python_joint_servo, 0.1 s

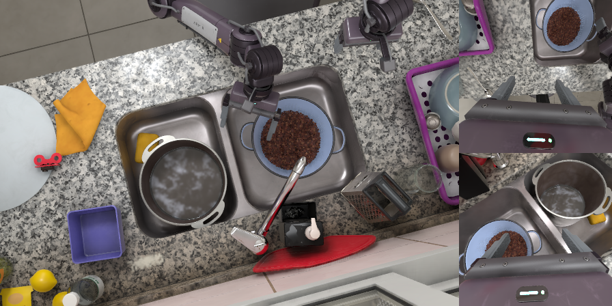R joints 28 23 -28 107 12 -100 44, 603 -225 195, 53 -30 -79, -51 -86 -2, 110. L joints 140 8 -124 83 -73 51 148, 510 49 366, 1 0 -100, -16 -99 0, 85. Torso joints 679. Camera 777 -325 1449, -10 3 -99, 25 97 1
right.servo_j([0.494, 0.395, -0.487, 1.859, 0.209, -1.738, 0.765])
right.gripper.move(0.110)
left.servo_j([2.444, 0.135, -2.170, 1.441, -1.269, 0.899, 2.591])
left.gripper.move(0.085)
torso.move(0.679)

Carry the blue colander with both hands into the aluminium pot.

right.servo_j([0.495, 0.381, -0.481, 1.836, 0.204, -1.747, 0.752])
right.gripper.move(0.070)
left.servo_j([2.446, 0.156, -2.171, 1.478, -1.221, 0.876, 2.478])
left.gripper.move(0.045)
